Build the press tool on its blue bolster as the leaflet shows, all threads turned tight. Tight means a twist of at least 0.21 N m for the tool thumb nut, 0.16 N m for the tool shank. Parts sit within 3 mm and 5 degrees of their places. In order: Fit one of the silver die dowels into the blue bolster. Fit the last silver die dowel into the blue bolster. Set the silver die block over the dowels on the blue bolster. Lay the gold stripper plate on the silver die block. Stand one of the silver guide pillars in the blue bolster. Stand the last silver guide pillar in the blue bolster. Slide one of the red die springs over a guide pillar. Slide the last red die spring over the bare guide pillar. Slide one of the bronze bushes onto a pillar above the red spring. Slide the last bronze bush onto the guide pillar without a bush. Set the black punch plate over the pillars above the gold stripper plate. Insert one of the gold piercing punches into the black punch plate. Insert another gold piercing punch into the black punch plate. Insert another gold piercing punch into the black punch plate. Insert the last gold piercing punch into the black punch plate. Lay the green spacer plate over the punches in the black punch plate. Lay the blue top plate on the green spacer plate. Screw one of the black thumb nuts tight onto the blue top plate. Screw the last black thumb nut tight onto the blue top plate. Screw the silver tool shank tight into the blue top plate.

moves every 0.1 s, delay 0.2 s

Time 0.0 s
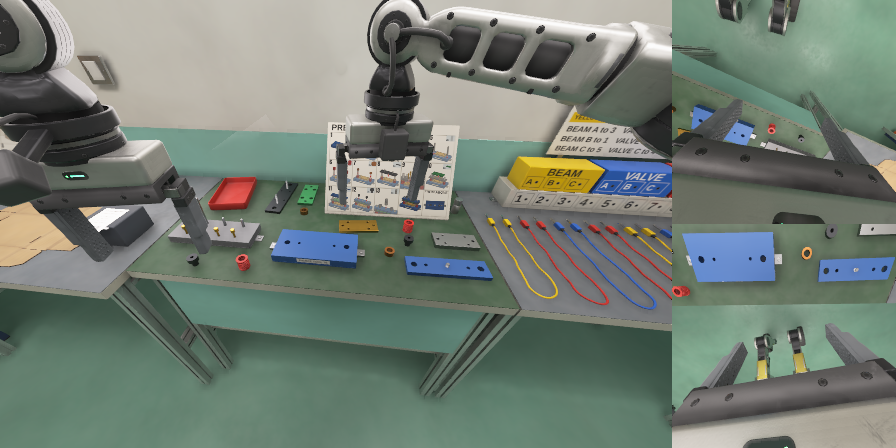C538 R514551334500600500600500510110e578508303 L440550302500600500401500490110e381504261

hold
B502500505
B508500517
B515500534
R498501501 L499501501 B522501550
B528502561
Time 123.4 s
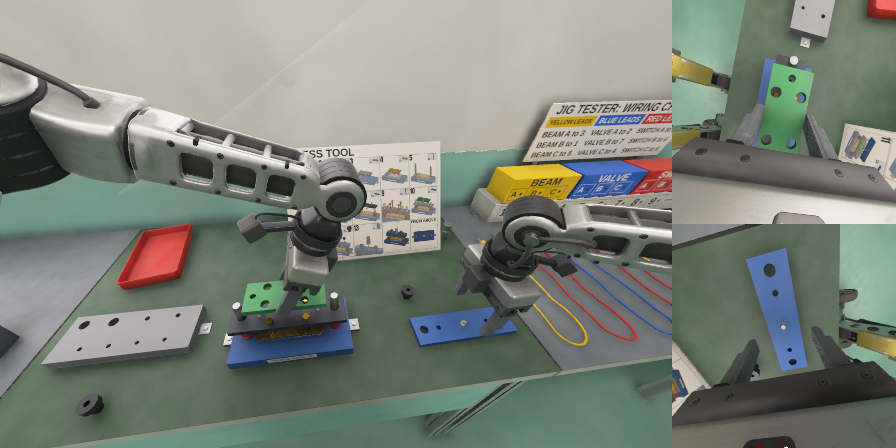C538 R562601311500600500513500401074e619531269 L474583308458591495488500599056e430510296

hold
L500503500
L500508500
L500510499
L500510500
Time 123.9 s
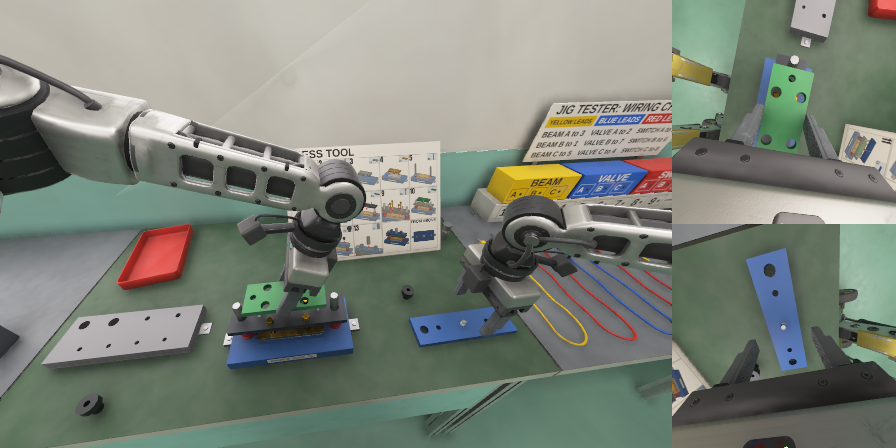C538 R563601311500600500513500401074e619531269 L474585308458591495488500599056e430511297

L500516500
L500520500
L500517500
L500509500
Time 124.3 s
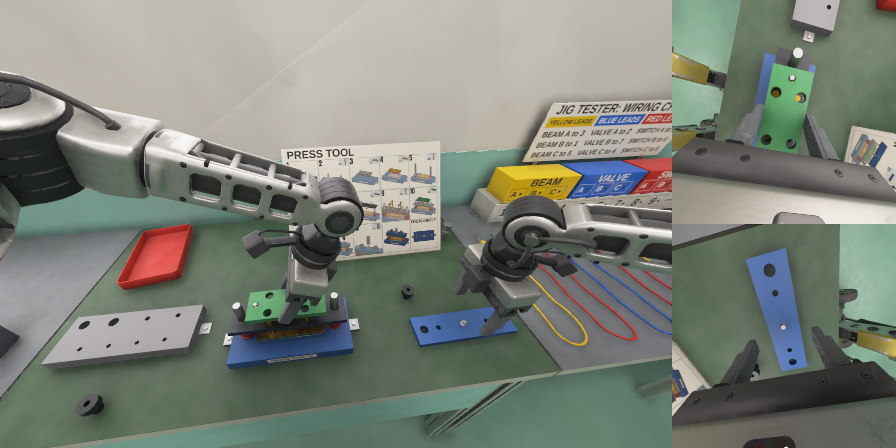C538 R563601311500600500513500401074e619531269 L473593308458591495488500599056e431515298

L500503500
hold
hold
R500511500 L500500500500500500512
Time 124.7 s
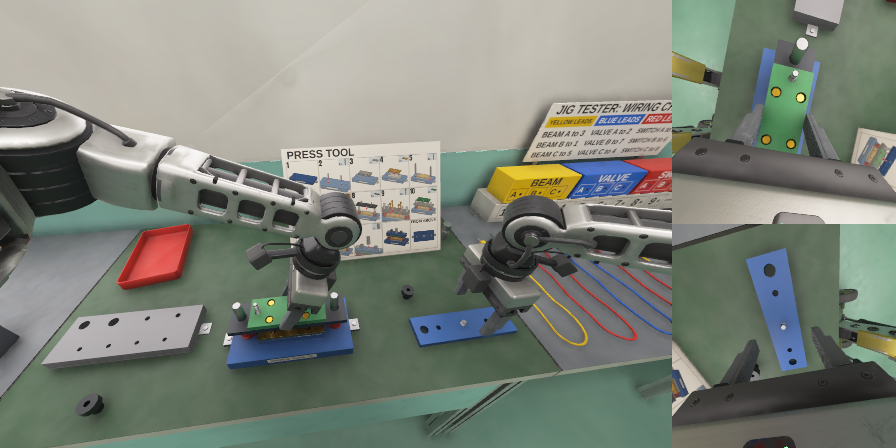C538 R562601311500600500513500401074e619531269 L473595308458591495488500599056e431517298

R501523500 L500498500
R501530500 L500487500e500490498
R501529501 L500475500e497483496
R500522500 L497472498500498500500e493483495
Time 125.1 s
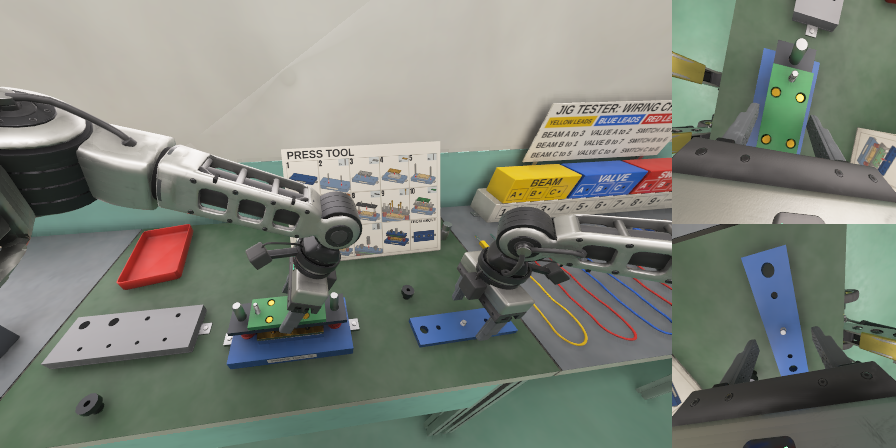C538 R563609311500600500513500401074e618533270 L473593308458591495488500599068e431515298

R500514500 L491476495500495499500e484485493
L476484488501486496500
L461493481502476493500
L451501477503470492500
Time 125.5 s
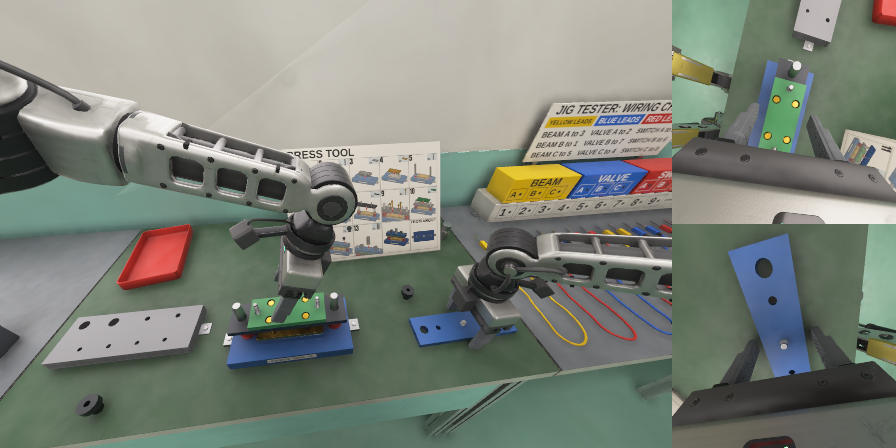C538 R563616312500600500514500401074e617535272 L468582306461592492479499598068e423509295

R500500500 L447505476503468492500e432502465
L446506476504467493500e433504455
L446507476505467493500e435509445
L446507477506467494500e441514437
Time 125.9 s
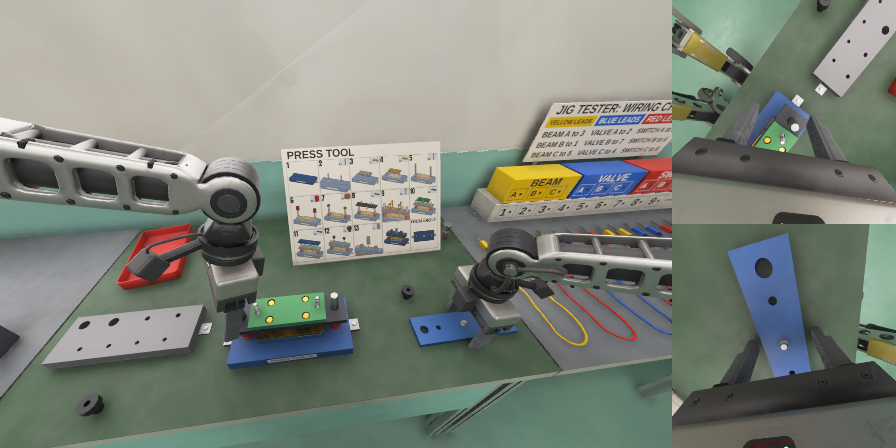C538 R563616312500600500513500401074e617534272 L444584295481597483432500574068e394509280

L446506477507467495500
L445507478508467496500
L444507478508468497500
L444510479508468498500
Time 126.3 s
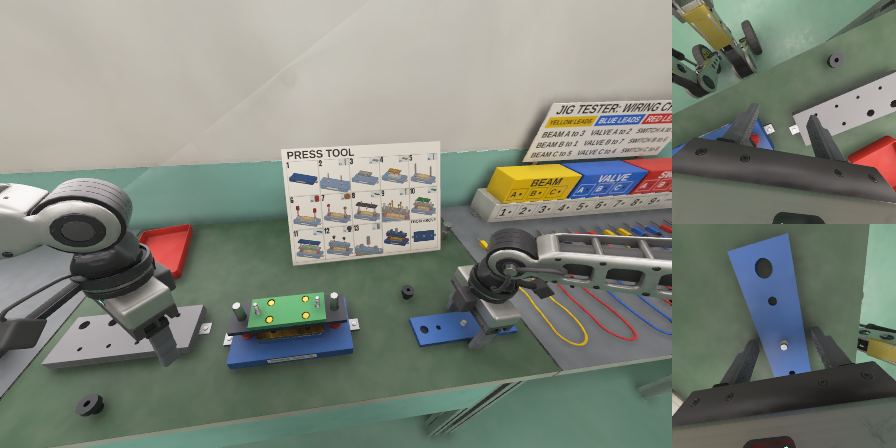C538 R563616312500600500513500401074e617535272 L424587287495599487408500539068e371518249

L447514480508469500500
L457521484506475501500
L469525489504483501500
L482521495502491501500
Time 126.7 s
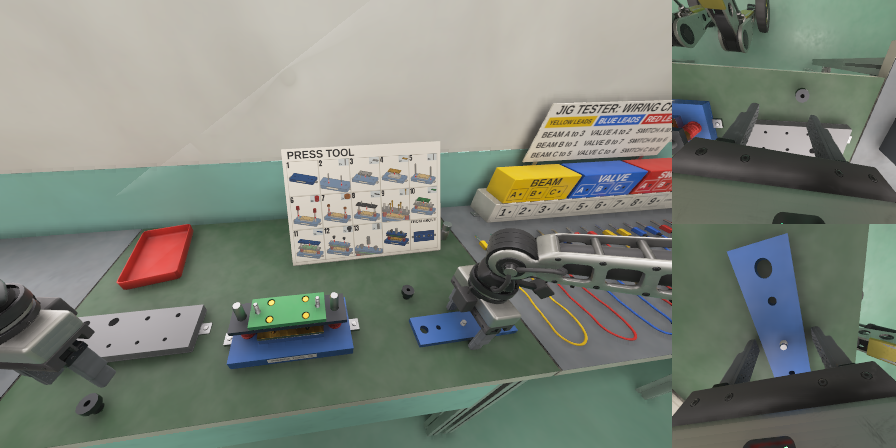C538 R563616312500600500513500401074e617535272 L403593278501600498400501496068e367534217

L493513498
L498506500
hold
hold
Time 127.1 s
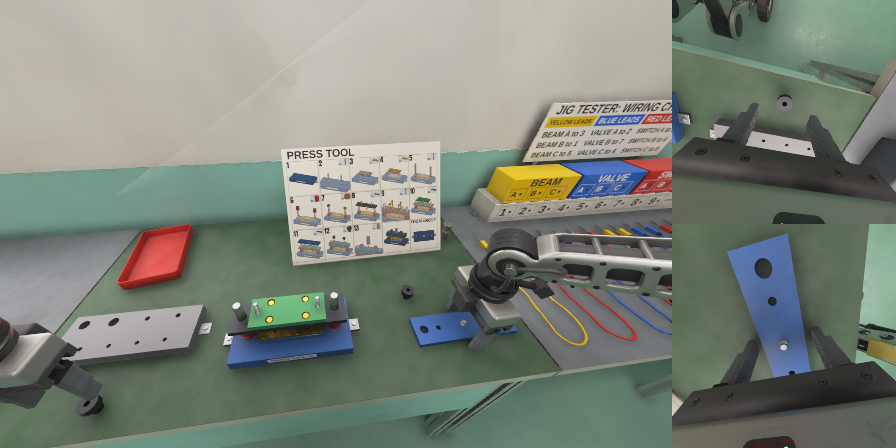C538 R563616312500600500513500401074e617535272 L398599277500600500401500488068e368536212

hold
R500500500500500500460
R500500500500500500460
R500500500500500500460
R500500499500500500490
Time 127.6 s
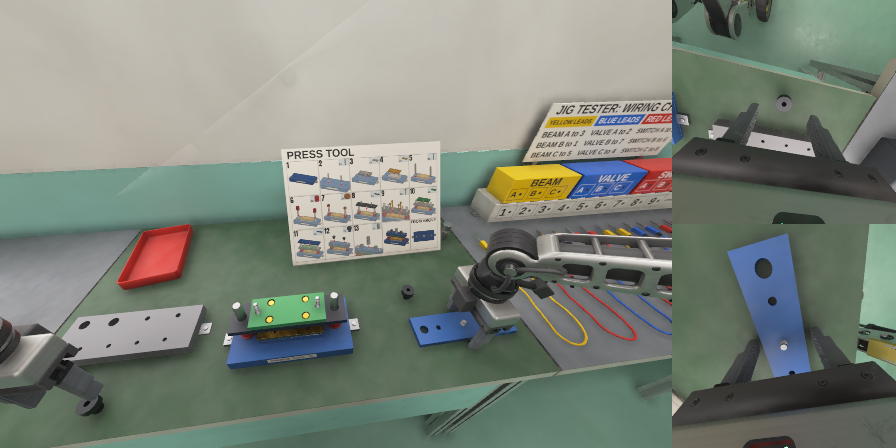C538 R563616312500600500513500401056e617535272 L398599277500600500401500489068e368536212

R500492500500500500490
R500478500500500500490
R499458501
R497439501
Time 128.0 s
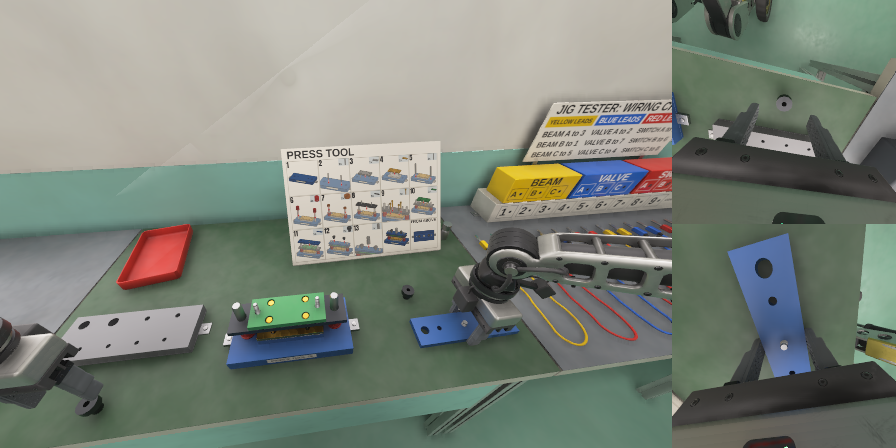C538 R563613311500600499513499401056e617534271 L398599277500600500401500489068e367536212

R489434500e500482499
R475440500e492480514
R459455499
R445472499
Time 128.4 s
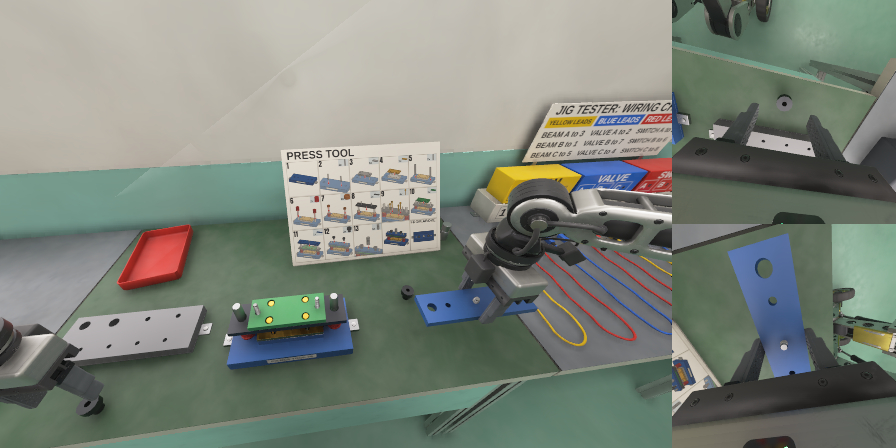C538 R556587311500600500513500401056e617527271 L398600277500600500401500489068e367536212

R437484499
R435491498e454488549
R435493497e448489545
R434493498501501501500e444490540
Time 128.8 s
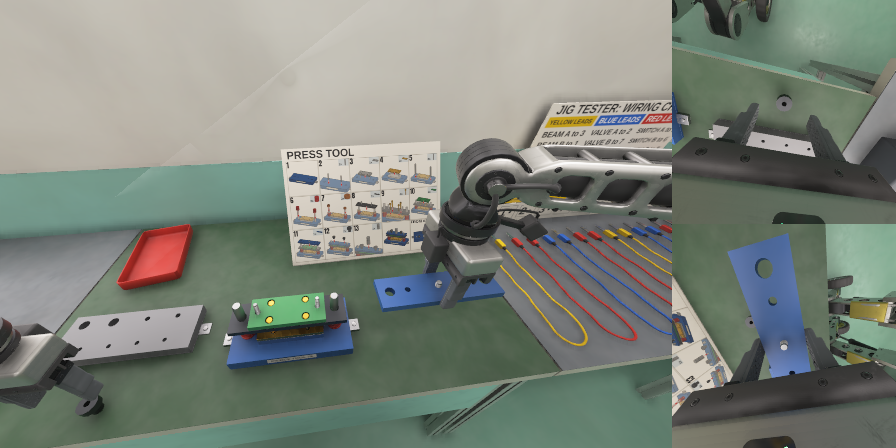C538 R533582310501600500513500401056e602522291 L398599277500600500401500489068e368536212

R434493498e441492534
R434493498e438494528
R434494498e436496522
R434494498500500501500e436497516
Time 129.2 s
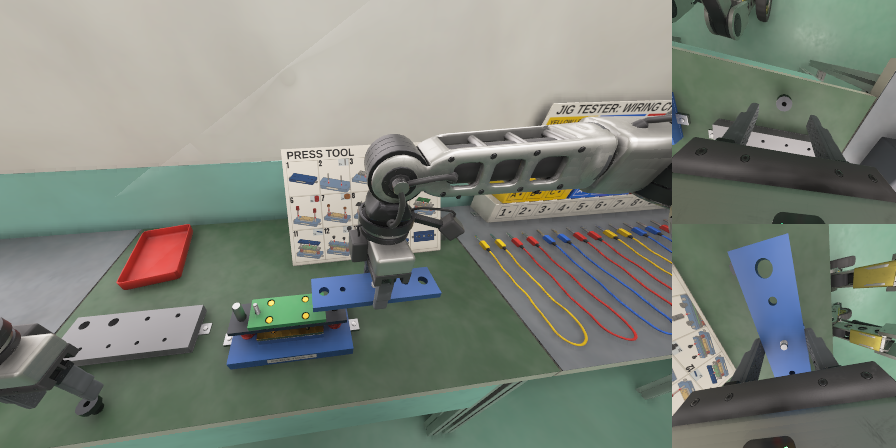C538 R502580309501600500512500401056e577519306 L398599277500600500401500489068e368536212

R439497499e440498509
R447501499e448501504
R462505499e463504501
R480506500e480504500
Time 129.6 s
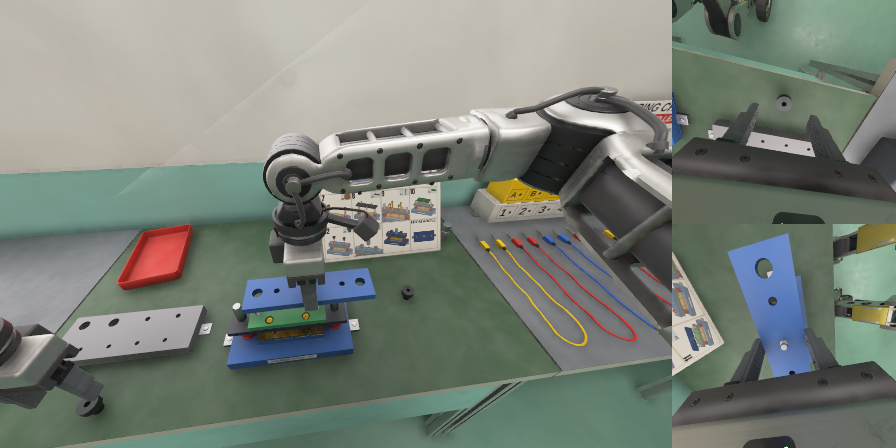C538 R480580308501600500512500401056e552519311 L398599277500600500401500489068e368536212

R493505501e493503500
Re498500500
hold
R500497501
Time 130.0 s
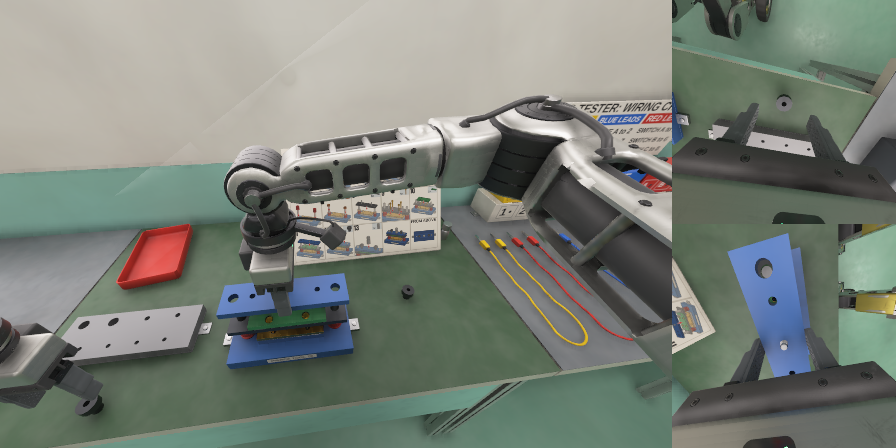C538 R475583308500600500512500401056e547521311 L398599277500600500401500489068e368536212

hold
R500497500500501500500
hold
hold
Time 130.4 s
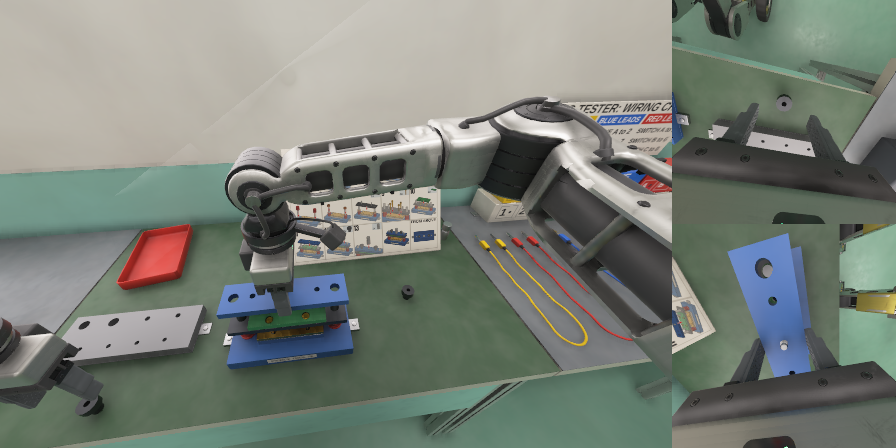C538 R475584309500600500512500401056e547521311 L398599277500600500401500489068e368536212

hold
R500501500
R499505501500499500500
R499507500
R500506500
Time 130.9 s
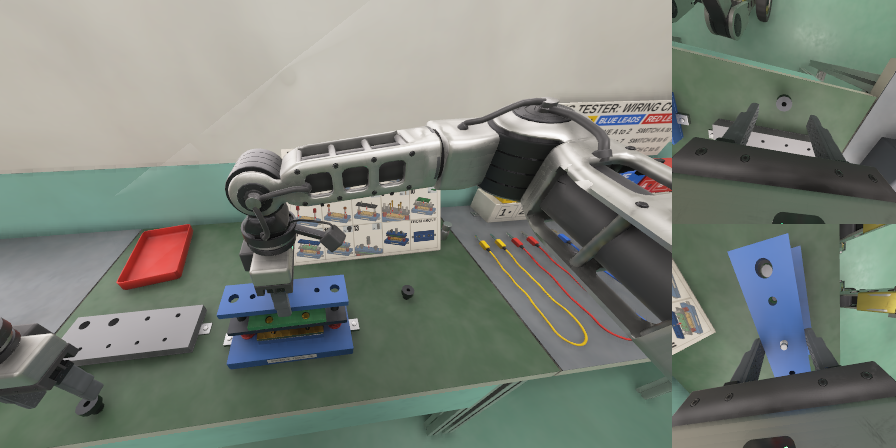C538 R474586309500600500512500401056e546522311 L398599277500600500401500489068e368536212

R501509499
R500513500
R500511500
R500506500
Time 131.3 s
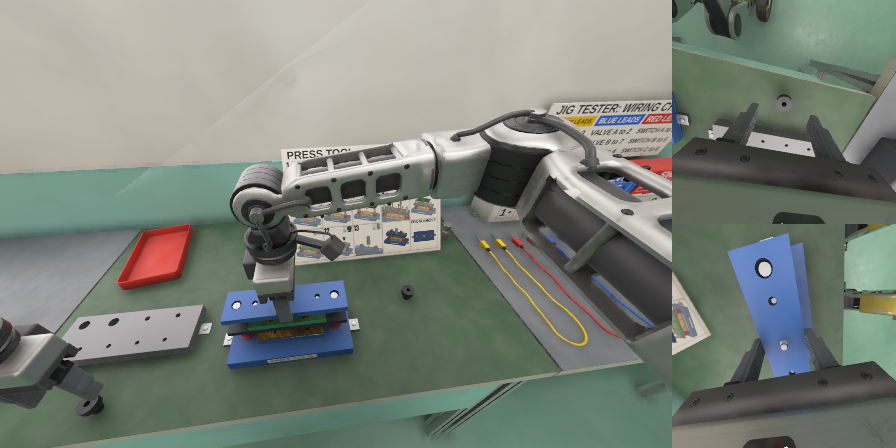C538 R474592309500600500512500401056e546524311 L398599277500600500401500489068e368536212

hold
hold
hold
R500500499500500500512 L500502500500493500478
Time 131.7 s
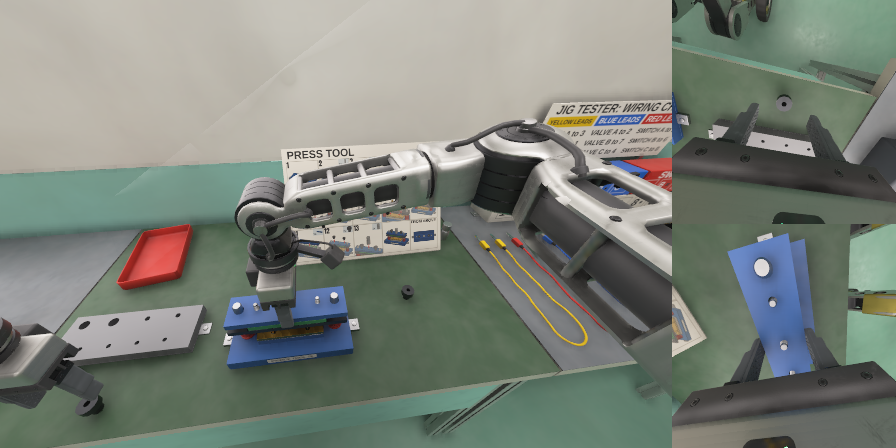C538 R475593309500600500512500401056e546526311 L398599277500600500401500489068e368536212

R500498499 L500504500500486500500
R500487499 L500509500500483500500
R502474500500499500500 L500513500500484500500
R513468502500494500500 L500513499500489500500
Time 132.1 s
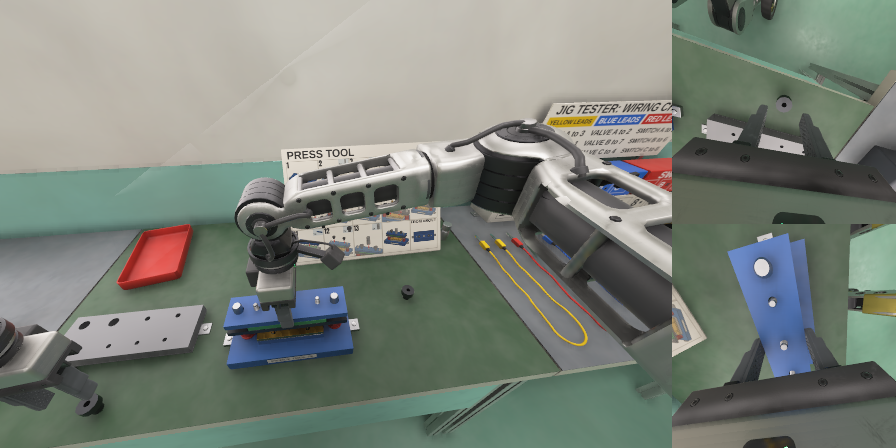C538 R475592308500600500512500401056e546525311 L398601277500600500404500473046e368536212

R527473503500487500500 L501509499
R546483505500478500500 L501504500
R559490507500470500500
R566493508500467499500 L500500500
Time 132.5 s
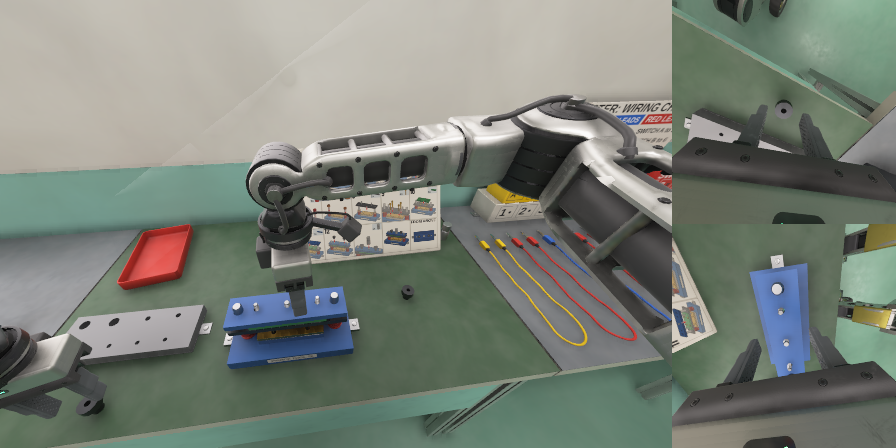C538 R485581310499600500530501405068e558520311 L398606277500600500407500463046e367535214

R567495507500466499500
R567495507499466499500e563500474
R567496507499466499500
R567496508499467499500
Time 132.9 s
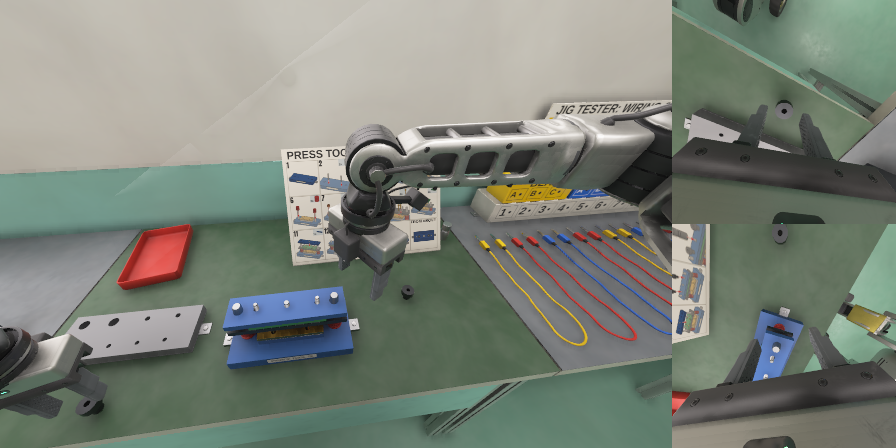C538 R513578313499600501572501430068e585520303 L398606277500600500407500463046e367535213

R566497508500467499500
R559501507500470499500
R550506505499475499500
R532510503499484499500
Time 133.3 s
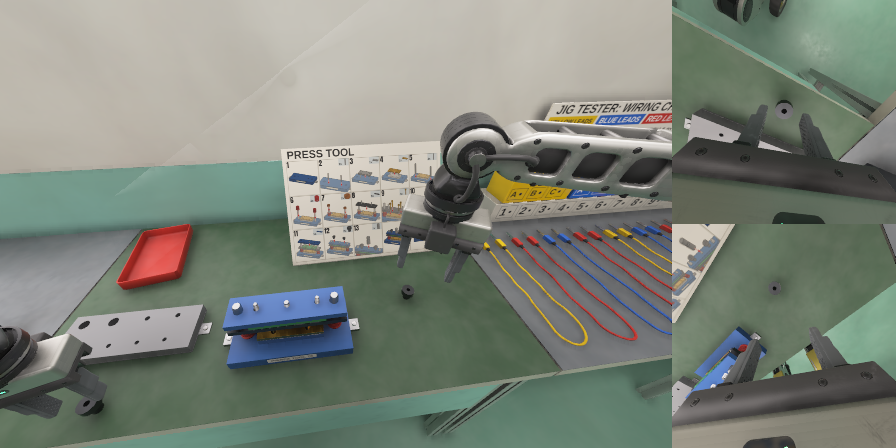C538 R543577317499600501597501475068e606523287 L398605277500600500407500463046e367535213

R515511502500493499500
R504507501
hold
R500500500500500500500
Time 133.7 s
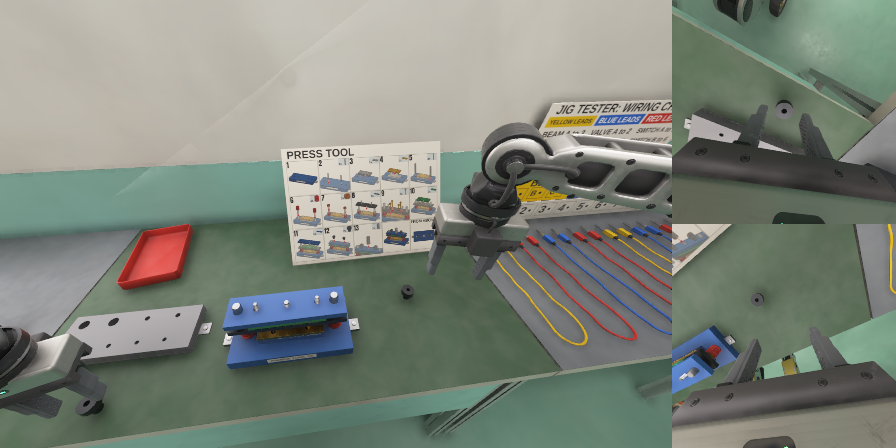C538 R549580317500600500599500485068e611526281 L398605277500600500407500463046e367535213

hold
R500500500
L500502500e499496502
L499510501e499495505
L499517501e498495509
L499516501
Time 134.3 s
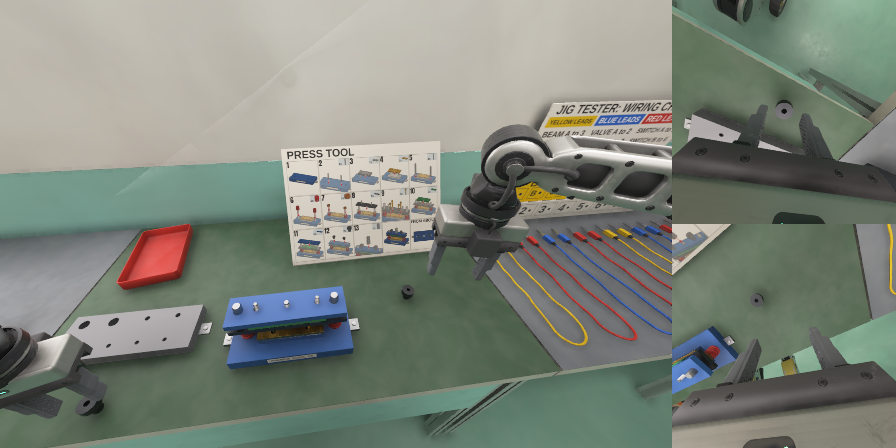C538 R549580317500600500599500486068e612526281 L398606277500600500407500463046e367534214

L500511500
L500505500
hold
hold
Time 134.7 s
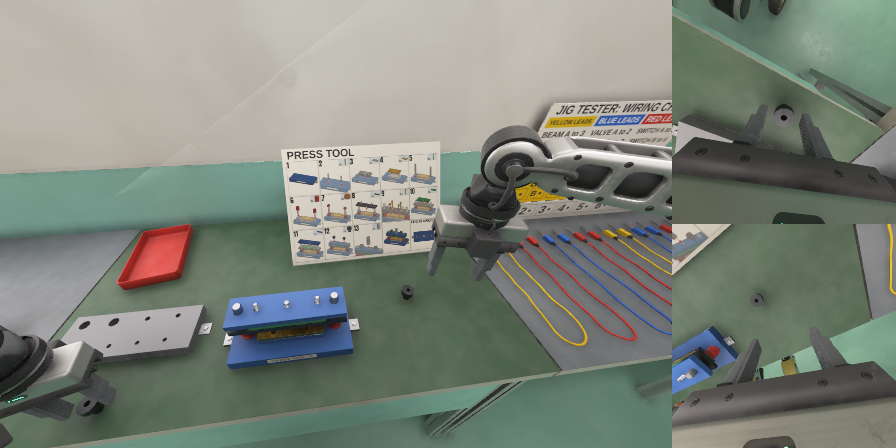C538 R549580317500600500599500486068e612526281 L398612277500600500407500463046e367533217

L500500500500499500460
L500500500500499500460
L500500500500500500469
hold
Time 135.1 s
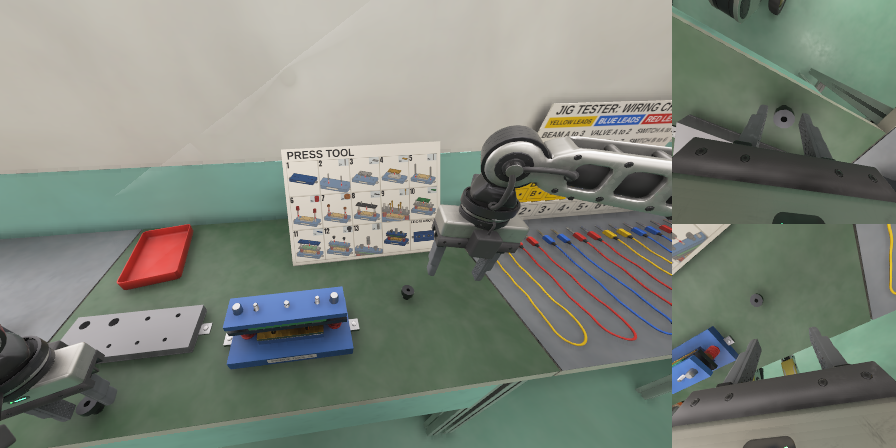C538 R549580317500600500599500486068e612526281 L398612277500600500407500463027e367533217

L501498500
L505489502500498500500
L511477506500495500500
L525470513500489500500
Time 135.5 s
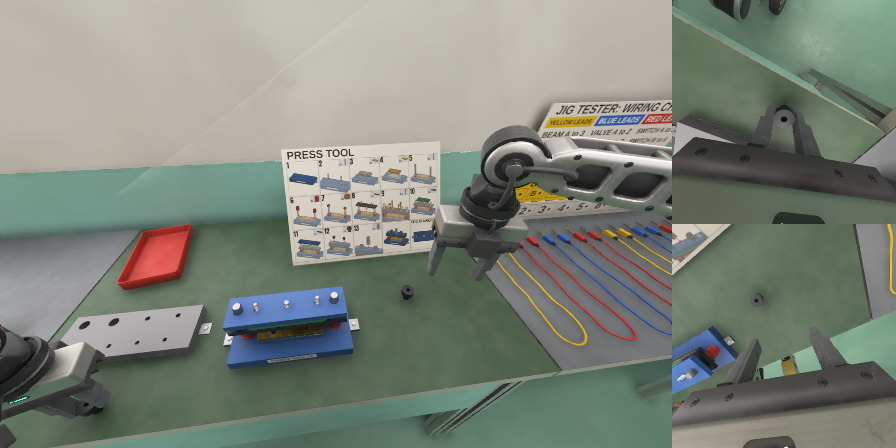C538 R549580317500600500599500486068e612526281 L399611278500600500408500462026e367533217

L540469518500483500500
L547470522500480500500
L549471523500478500500
L550472523500478500500
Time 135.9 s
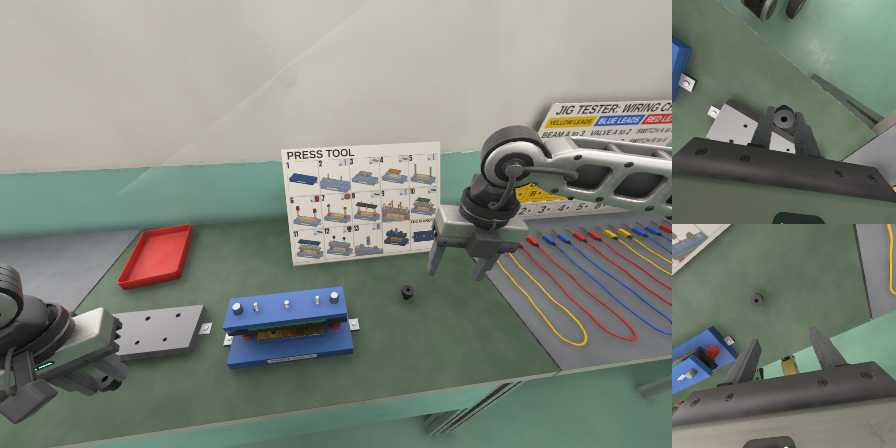C538 R549580317500600500599500486068e611526281 L413598285500600500418500443026e366529231

L550472523500478500500e519476561
L550472524500478499500e525474557
L550472524500478499500e530475553
L550473523500478499500e534477548
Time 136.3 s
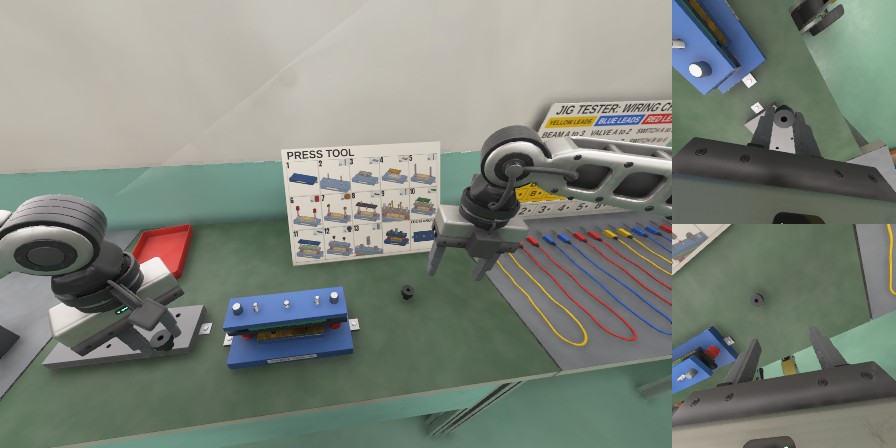C538 R549580317500600500599500486068e611526281 L435586294499600500440499420026e374520257

L549475523501478499500
L544481521501481500500
L536489516500484500500
L522499510500490499500
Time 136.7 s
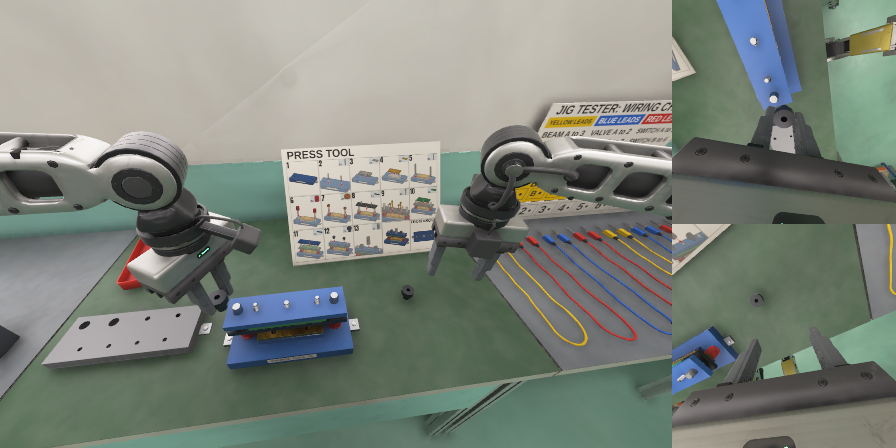C538 R549580317500600500599500486068e611526281 L457575305499600500470500405026e389511276

L510505505500495499500
hold
hold
L500500500
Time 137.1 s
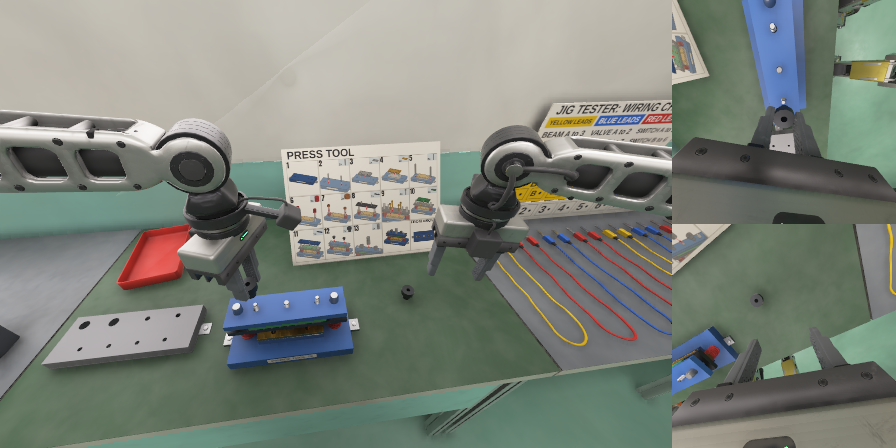C538 R549580317500600500599500486068e611526281 L461576307500600500477500403026e395511281

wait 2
L499509500
L499517500
L499517500
L500512500
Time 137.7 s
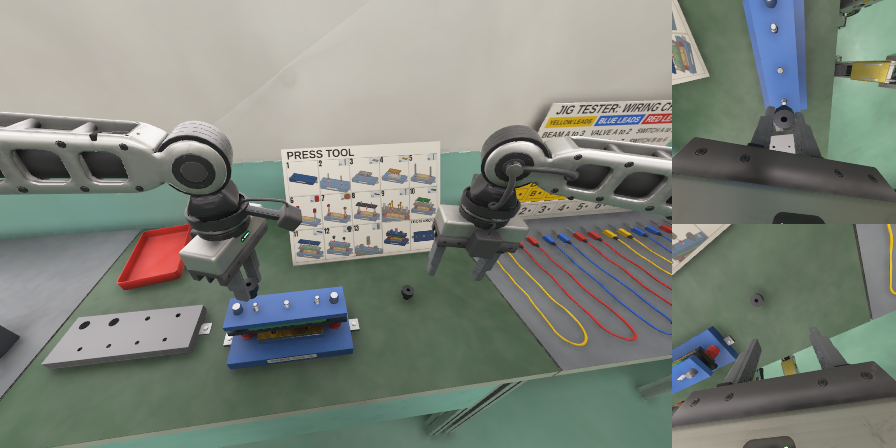C538 R549580317500600500599500486068e611526281 L461578307500600500477500403026e395512282

L500509501501500500500
L500509500
L500508500
L500506500
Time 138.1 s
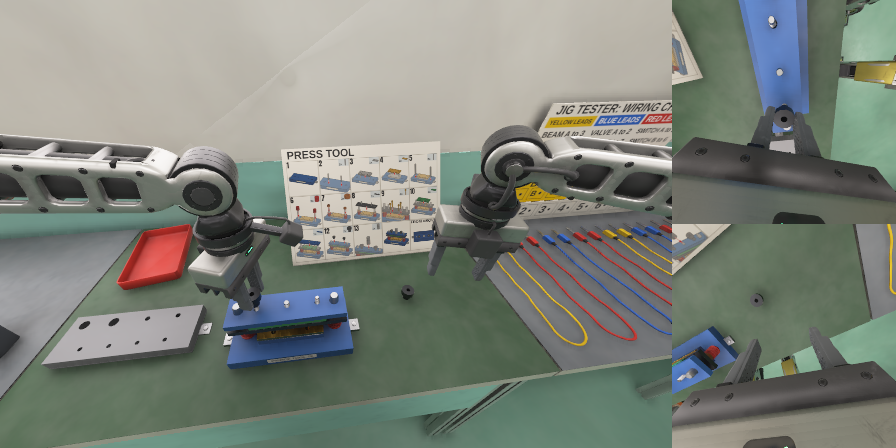C538 R549580317500600500599500486068e612526281 L461584307500600500477500403026e395515282

hold
L500502501
hold
hold
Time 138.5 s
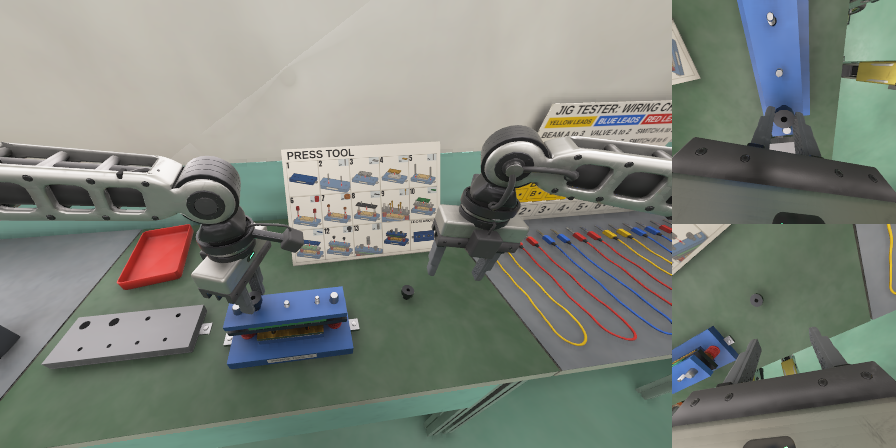C538 R549580318500600500599500486068e611526281 L461585307500600500477500403026e395515283

L500502501500523500500e500499500
L500502501500546500500
L500502501500556500500
L500502501500558500500e498504500
L500502501500558500500
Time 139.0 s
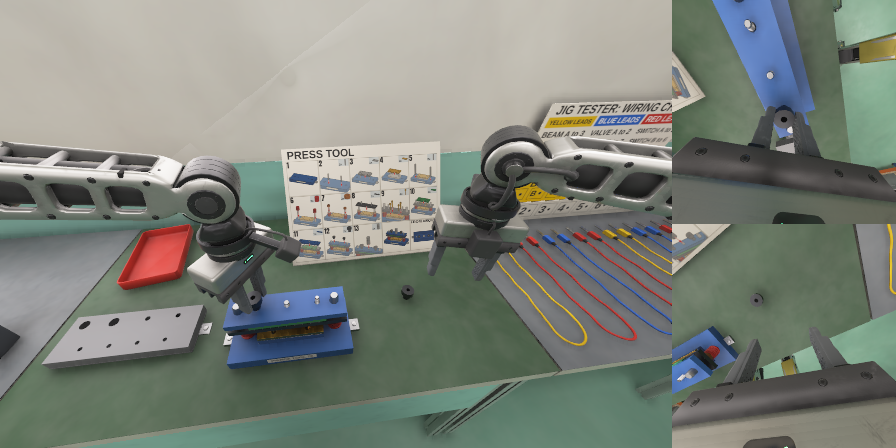C538 R549580317500600500599500486068e612526281 L461585307500600500431500427025e395516283

L500502501500557500500
L499502501500557500500e499503500
L499502501501558500500
L499502501501558500500
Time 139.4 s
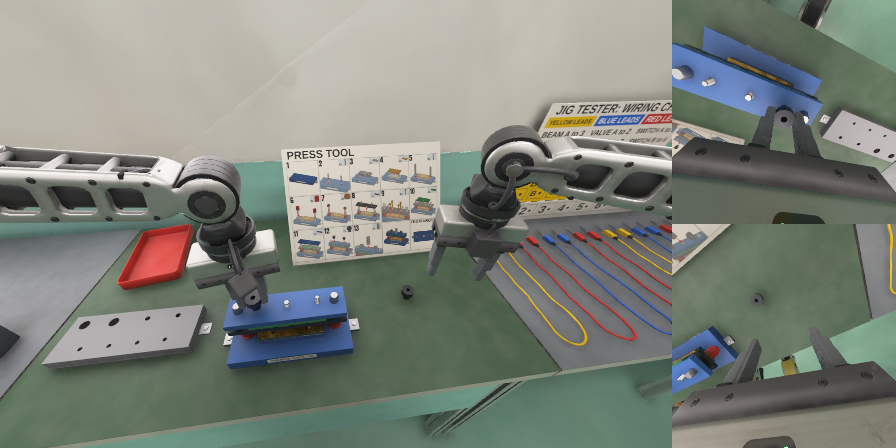C538 R549580317500600500599500486068e612526281 L461585307500600500400500492025e394517283

L499502501500558500500e499503500
L500502501500557500500
L499502501501557500500
L499502501501558500500e500502500
